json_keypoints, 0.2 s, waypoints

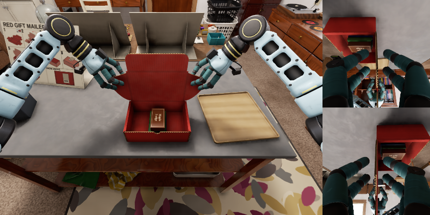R 568 -133 962, 3 57 -82, -100 3 -1, 23, tips 18 -19 131, 19 20 131, -19 20 131, -19 -20 131. L 569 162 962, 1 -58 -82, 100 -1 2, 24, tips 19 20 131, 19 -20 131, -19 -20 131, -19 21 131. Base. Head 0 49. Camera 133 0 1310, 66 0 -75, 0 -100 0
{"right": {"points": [565.0, -201.9, 1060.0, 589.4, -133.9, 961.8, 546.7, -132.8, 961.2], "thumb": [18.4, -19.3, 131.0], "index": [18.6, 19.6, 131.3], "middle": [-18.6, 19.9, 131.3], "ring": [-18.6, -19.8, 131.2]}, "left": {"points": [568.0, 230.8, 1059.6, 590.8, 161.3, 962.0, 547.0, 161.8, 961.2], "thumb": [18.7, 19.7, 131.3], "index": [18.6, -20.3, 130.7], "middle": [-18.6, -19.8, 131.1], "ring": [-18.6, 20.5, 130.8]}, "base": [0.0, 0.0, 0.000], "head": [0.001, 0.848]}

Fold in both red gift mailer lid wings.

{"right": {"points": [565.1, -201.9, 1060.0, 585.1, -133.8, 961.7, 551.0, -133.0, 961.3], "thumb": [18.4, -14.5, 131.0], "index": [18.6, 14.2, 131.3], "middle": [-18.6, 14.0, 131.3], "ring": [-18.6, -14.9, 131.2]}, "left": {"points": [568.0, 230.8, 1059.5, 587.1, 161.3, 961.9, 550.8, 161.8, 961.2], "thumb": [18.7, 14.8, 131.3], "index": [18.6, -16.4, 130.7], "middle": [-18.6, -14.9, 131.1], "ring": [-18.6, 16.6, 130.8]}, "base": [0.0, -0.1, 0.000]}
